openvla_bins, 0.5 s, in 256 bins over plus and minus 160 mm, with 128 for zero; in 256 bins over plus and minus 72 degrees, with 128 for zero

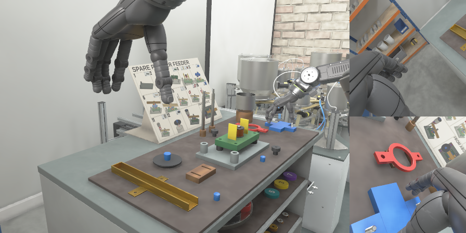R 425 17 1178, 0 96 28, -99 -4 15, 80, tips 13 -8 104, 20 85 106, 5 86 106, -8 34 56, -18 33 50. L -46 -33 361, 0 96 28, 75 19 -64, 81, tips 13 10 103, 18 -89 104, 3 -90 105, -11 -90 102, -24 -88 86. Base. Camera 397, 0 -96 -29

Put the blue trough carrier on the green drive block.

128 135 130 128 128 128 254 128 128 128 128 128 128 128 128 128 128 128 128 128 128 128 128 128 128 128 128 128 255 128 128 128 128 128 128 128 128 128 128 128 128 128 128 128 128 128 128
